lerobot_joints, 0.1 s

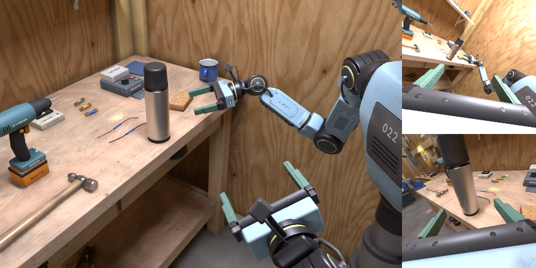R joints -12 21 47 117 -116 52 -32, 404 -532 122, 97 -4 -22, -4 -100 0, 110. L joints 36 29 -12 111 -70 72 -15, 418 87 300, 2 -100 -7, -92 -4 40, 110. Torso joints 311. Camera 617 541 728, -18 -81 -56, -98 21 1
{"right_j1.pos": -12.3, "right_j2.pos": 21.1, "right_j3.pos": 46.7, "right_j4.pos": 117.1, "right_j5.pos": -115.9, "right_j6.pos": 51.8, "right_j7.pos": -31.7, "right_grip.pos": 100, "left_j1.pos": 36.1, "left_j2.pos": 28.7, "left_j3.pos": -12.4, "left_j4.pos": 111.4, "left_j5.pos": -69.8, "left_j6.pos": 71.9, "left_j7.pos": -15.5, "left_grip.pos": 100, "t1.pos": 311.3}

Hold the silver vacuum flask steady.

{"right_j1.pos": -11.2, "right_j2.pos": 21.6, "right_j3.pos": 45.7, "right_j4.pos": 116.2, "right_j5.pos": -116.9, "right_j6.pos": 51.7, "right_j7.pos": -31.3, "right_grip.pos": 100, "left_j1.pos": 36.1, "left_j2.pos": 28.6, "left_j3.pos": -12.5, "left_j4.pos": 111.3, "left_j5.pos": -69.8, "left_j6.pos": 71.9, "left_j7.pos": -15.5, "left_grip.pos": 100, "t1.pos": 311.3}
